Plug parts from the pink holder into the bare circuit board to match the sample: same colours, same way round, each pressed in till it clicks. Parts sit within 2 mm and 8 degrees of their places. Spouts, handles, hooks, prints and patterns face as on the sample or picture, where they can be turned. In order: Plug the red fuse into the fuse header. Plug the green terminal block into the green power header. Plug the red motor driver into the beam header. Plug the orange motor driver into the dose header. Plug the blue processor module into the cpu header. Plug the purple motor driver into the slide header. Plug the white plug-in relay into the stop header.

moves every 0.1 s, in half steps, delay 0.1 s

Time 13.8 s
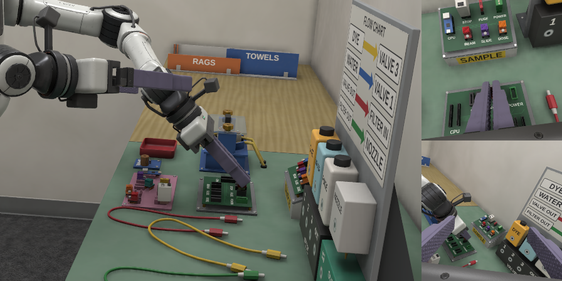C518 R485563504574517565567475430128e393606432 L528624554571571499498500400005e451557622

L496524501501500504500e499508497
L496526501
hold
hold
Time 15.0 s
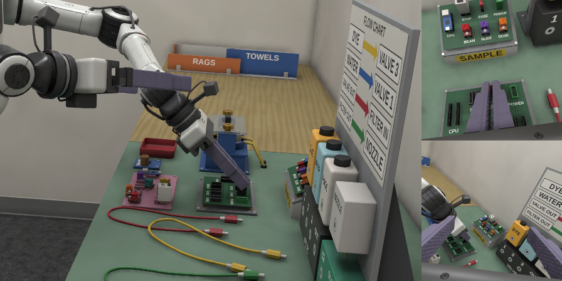C518 R486563504574518565567476430128e393606432 L528625555571571498498499400005e450558622

L500500500
L500500500500500500500
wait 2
L499486502
L495474503
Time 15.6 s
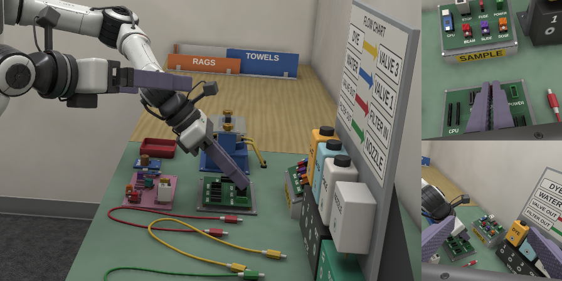C518 R486563504574518565567476430128e393606432 L528625555571571498498500400005e450558622

L473474510
L449480519
L427488529e482490549
L413496532e479490550
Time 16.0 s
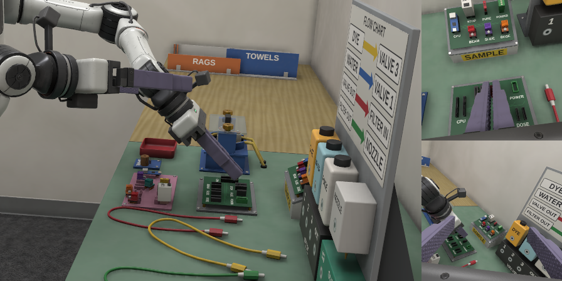C518 R486563504574518565567476430128e393606432 L518620559571570498498499400005e448556630

L408502535
L408508535
L413514532
L423518529
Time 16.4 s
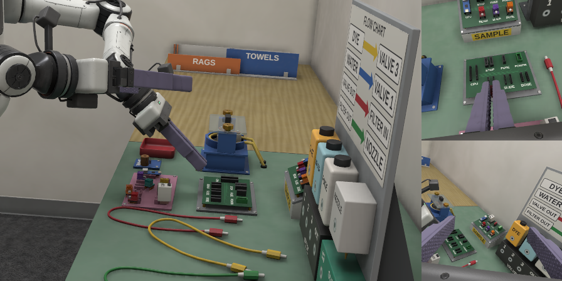C518 R486563504574517565567476430128e393606432 L500620565571570498498499400005e442557640

L442522523e485506520
L460522514e491508508
L476520509
L487520506501500503500
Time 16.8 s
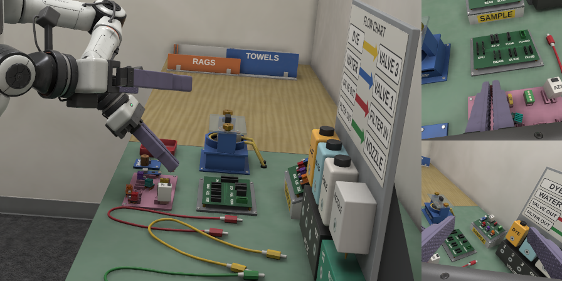C518 R486563504574518565567476430128e393606432 L489625569571571498498499400005e439559644

L495516503
L498510499
L501504498
hold
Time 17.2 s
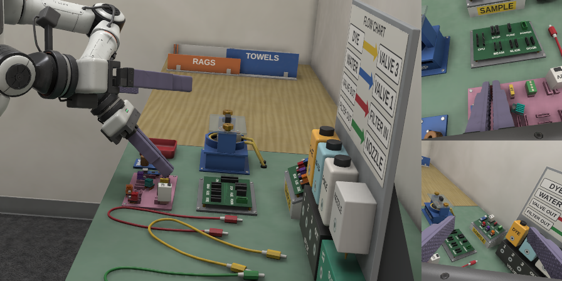C518 R486563504574518565567476430128e393606432 L488627570570571499498500400005e439560643

hold
L500502500
hold
L500504500501498498500
L500504500
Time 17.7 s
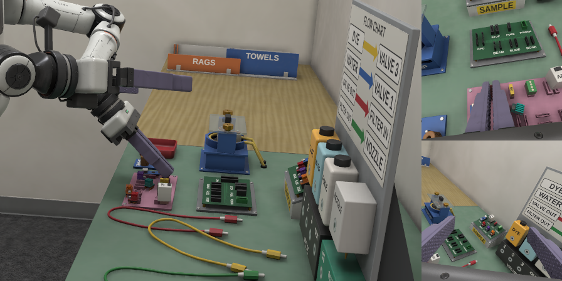C518 R486563504574518565567476430128e393606432 L488628570570571499498500400005e439561643

L500504500500500500500
L500502500
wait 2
L500500500500500500513
hold
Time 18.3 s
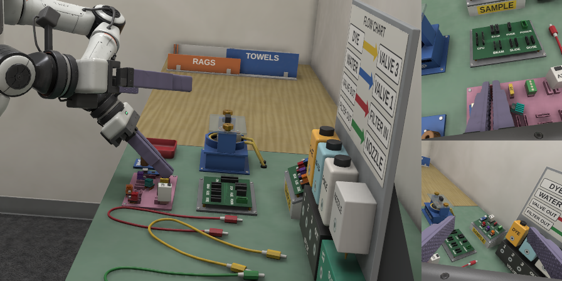C518 R486563504574518565567476430128e393606432 L488628570571571499498500400005e439561643

hold
hold
L500494500
L500484500
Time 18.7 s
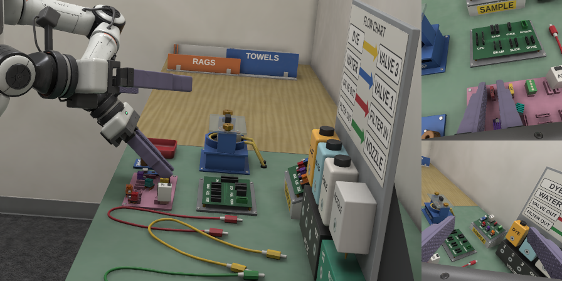C518 R486563504574518565567476430128e393606432 L488628570571571499498500400018e439561643

L496476501
L485478499
L479486499
L481494500
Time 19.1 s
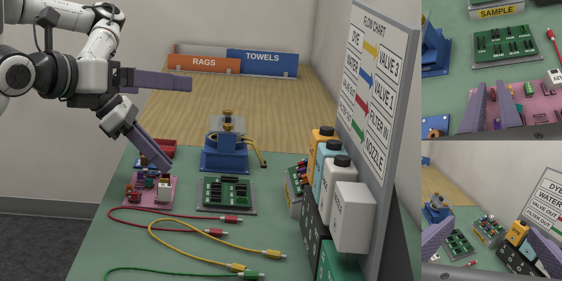C518 R486563504574518565567476430128e393606432 L486624569571571499498500400018e439560644

L485500501
hold
hold
hold
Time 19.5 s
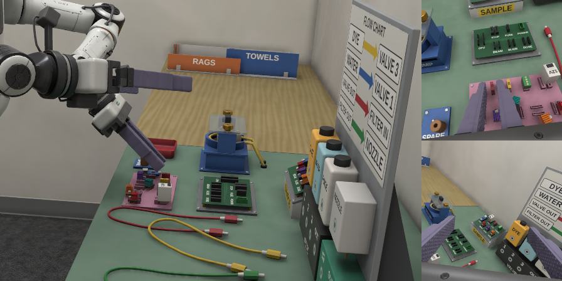C518 R486563504574518565567476430128e393606432 L483624570571571499499500400018e439560644

L498500499
L492500497 B502500502
R501500503 L487500496500502500500 B506500504
R502500507500498500500 L484502497e503496497 B510500506
R504502508 L482502496 B512500507
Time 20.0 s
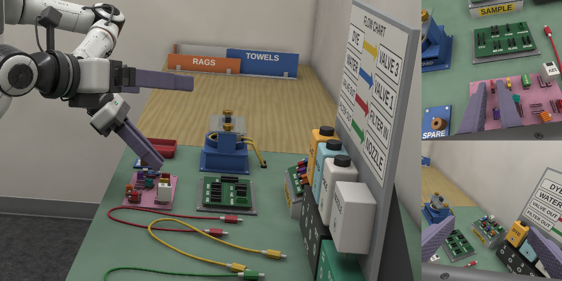C518 R488563506573517566568476431128e397606433 L482624570571571499499500400018e440560644

R502502505 L478500490500502500500 B513500507
R501500504 L474500489 B513500508
L474500489500502500500 B514500508
L478500490500502500500 B513500508
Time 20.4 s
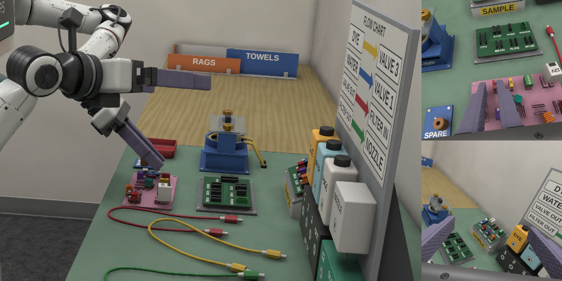C518 R494563510571517568570476433128e406606434 L482624571571571500500500400018e445562644

L483502489500504500500 B511500507
L485500490 B509500506
R497498497 L489500489500502500500 B506500504
R498500493 L497500490
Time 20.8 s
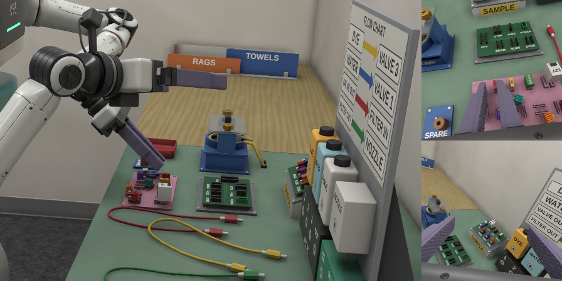C518 R499563512570517570571476434128e412606434 L483624571571571500500500400018e448563644

R498500493500502500500 L500500494500502500500
R497500492 L500500494
L503500499
hold
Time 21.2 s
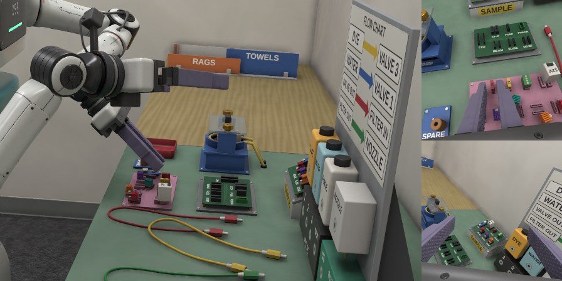C518 R499563511570518569571476434128e410606434 L483624570571571499499500400018e448563643

hold
hold
L500516500
L502530501e500508494
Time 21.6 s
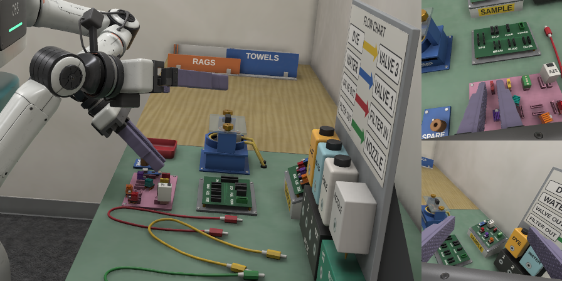C518 R499563511570518569571476434128e410606434 L483626570571571499499500400018e448564643

L503528499e507498488
L501518498e511488489
L500510500e509484493
L499506502e506490491
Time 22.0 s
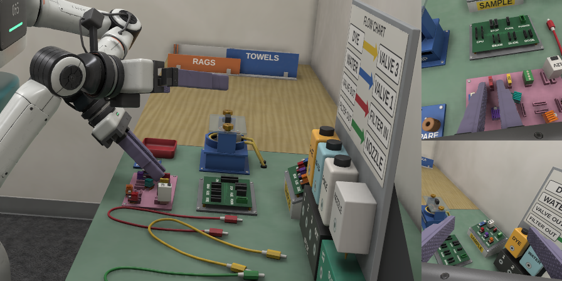C518 R499563511570518569571476434128e410606434 L483630570571570499499500400018e449562642

hold
L500502500
L500500500500500500482
hold
hold
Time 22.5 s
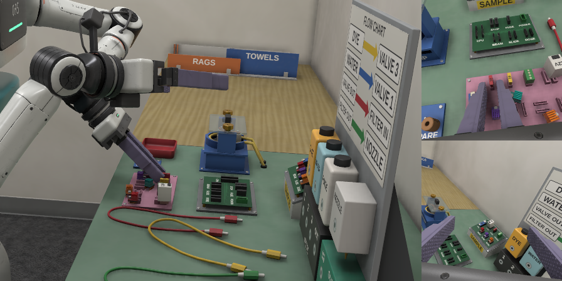C518 R499563511570517569571476434128e410606434 L483630570571570499499500400005e450562641

hold
hold
hold
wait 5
L503500499
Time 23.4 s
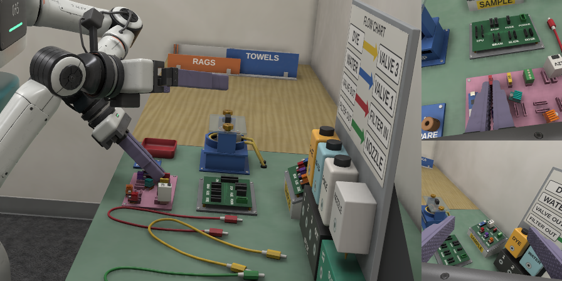C518 R499563511570518569571476434128e410606434 L483630570571570499499500400005e450562641

hold
hold
L500488500
L504474500
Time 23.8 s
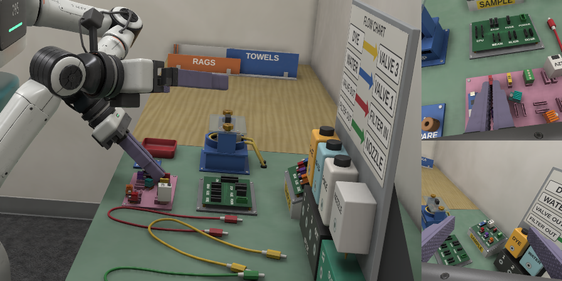C518 R499563511570518569571476434128e410606434 L483629570571570499499500400005e450561641

L523468492
L546470481
L571476472e519472479
L589482466
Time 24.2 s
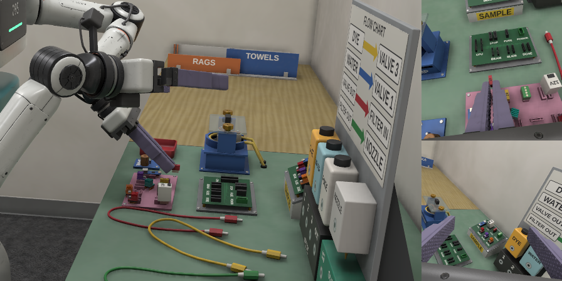C518 R499563511570518569571476434128e411606434 L493623566571570499499500400005e452556639

L596490463
L596496463
L589500466e519494462
L576504470e517496462
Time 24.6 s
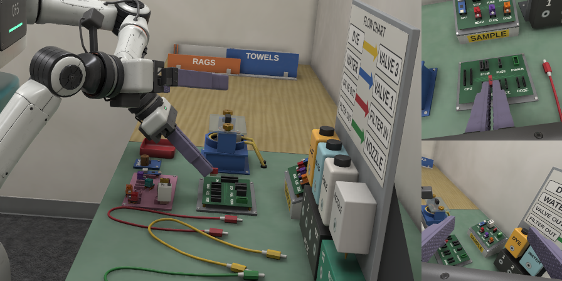C518 R499563511570518569571476434128e411606434 L513622558571571500499500400005e457554631

L559508476e512504470
L541512484e507504481
L524514492500502500500e504504489
L514514497
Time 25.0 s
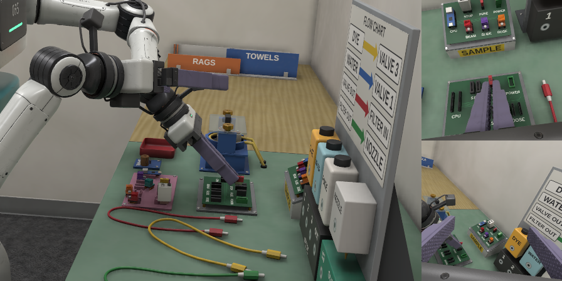C518 R499563511570518569571476434128e411607434 L523624554571571499498500400005e459555625

L505508498
hold
hold
R500500500500500500460 L498504499
R500500500500500500460 L498506499
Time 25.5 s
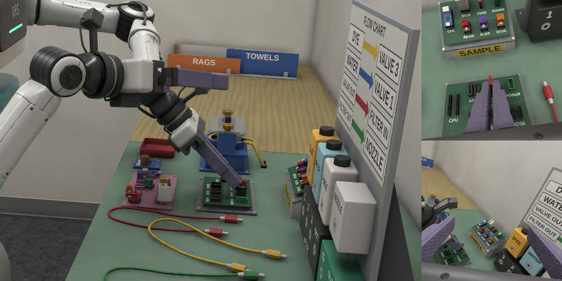C518 R499563511570518569571476434128e411607434 L524625554571571499498500400005e459556625

R500500500500500500460
hold
hold
R500500500500500500460
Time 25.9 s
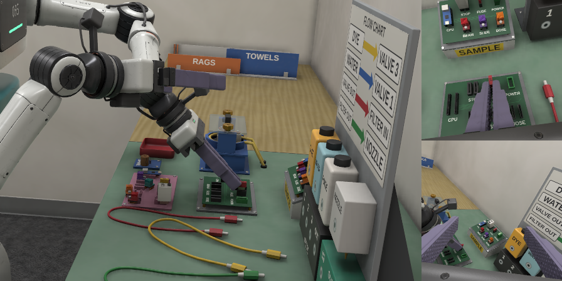C518 R499563511570518569571476434094e411607434 L524626554571571499498500400005e459556625

R500500500500500500460
R500500500500500500460
R500500500500500500460
R500500500500500500460
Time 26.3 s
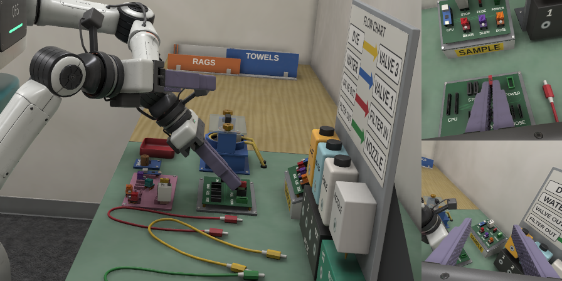C518 R499563511570518569571476434050e411607434 L524626554571571499498500400005e459556625

R500500500500500500460
R500500500500500500460
R500500500500500500475
hold
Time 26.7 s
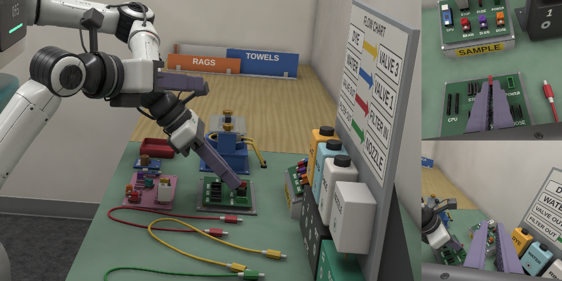C518 R499563511570518569571476434000e411607434 L524626554571571499498500400005e459556625

L500502500
L500504500
L500508500
L499508502
